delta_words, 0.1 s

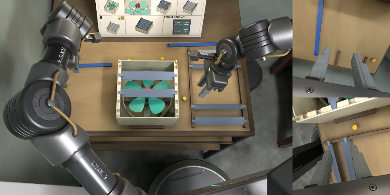R 197 884 323, -25 94 -22, 0 23 97, 32. L -214 848 395, 0 100 0, 1 0 -100, 37. Base. Camera 1045, 1 95 31, 100 -1 0

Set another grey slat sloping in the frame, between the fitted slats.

R right 49 down 9 near 27 tipnear 1 ccw 1 L right 1 tipaway 0 close 1 B500500500
